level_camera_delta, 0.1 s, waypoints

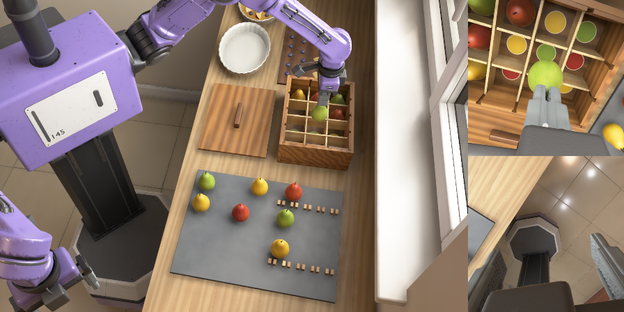R -301 806 244, 0 100 0, -80 0 -60, 94. L 246 1018 875, 0 100 0, -5 0 -100, 3. Base. Camera 1205, -1 83 56, 100 1 0

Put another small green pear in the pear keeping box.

R500500500 L500560501500501499502 B500500500
